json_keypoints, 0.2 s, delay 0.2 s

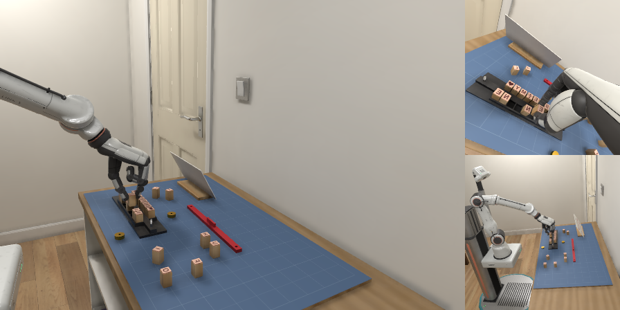R 494 143 90, 3 0 -100, 100 8 3, 5, tips 21 47 176, 22 83 178, 9 64 89, -14 61 80, -31 59 72. Base. Camera 344 -891 489, 41 87 -26, 91 -42 3
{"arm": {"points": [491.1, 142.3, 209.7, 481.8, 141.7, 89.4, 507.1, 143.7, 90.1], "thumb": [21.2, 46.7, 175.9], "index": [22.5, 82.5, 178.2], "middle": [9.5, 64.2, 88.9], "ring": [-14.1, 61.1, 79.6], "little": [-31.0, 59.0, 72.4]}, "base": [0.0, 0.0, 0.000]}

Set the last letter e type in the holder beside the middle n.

{"arm": {"points": [484.8, 142.5, 184.3, 483.1, 142.0, 63.9, 503.0, 143.6, 65.3], "thumb": [22.3, 58.5, 172.5], "index": [23.9, 71.1, 174.9], "middle": [9.4, 63.8, 88.9], "ring": [-14.2, 61.5, 79.3], "little": [-30.4, 58.8, 73.0]}, "base": [0.1, 0.0, 0.000]}
